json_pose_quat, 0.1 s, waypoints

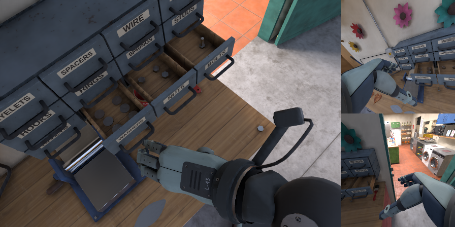R 477 -319 533, 29 70 -65, 88 -47 -11, 81, tips 13 -10 103, 18 89 104, 3 90 105, -11 90 102. L 478 277 544, 45 -19 -87, -71 -67 -22, 81, tips 13 10 103, 18 -89 104, 3 -89 105, -11 -90 102. Camera 390 329 891, 37 -22 -90, -67 -74 -9
{"right": {"position": [0.477, -0.319, 0.533], "rotation": [0.256, -0.791, -0.449, -0.328], "gripper": 0.081, "thumb": [0.013, -0.010, 0.103], "index": [0.018, 0.089, 0.104], "middle": [0.003, 0.090, 0.105], "ring": [-0.011, 0.090, 0.102]}, "left": {"position": [0.478, 0.277, 0.544], "rotation": [0.007, -0.879, 0.404, -0.252], "gripper": 0.081, "thumb": [0.013, 0.010, 0.103], "index": [0.018, -0.089, 0.104], "middle": [0.003, -0.089, 0.105], "ring": [-0.011, -0.090, 0.102]}}

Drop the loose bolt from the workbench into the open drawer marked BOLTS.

{"right": {"position": [0.477, -0.320, 0.533]}, "left": {"position": [0.478, 0.276, 0.545], "rotation": [0.007, -0.879, 0.404, -0.253], "gripper": 0.078, "index": [0.015, -0.089, 0.104], "middle": [0.003, -0.063, 0.099], "ring": [-0.011, -0.068, 0.101]}}
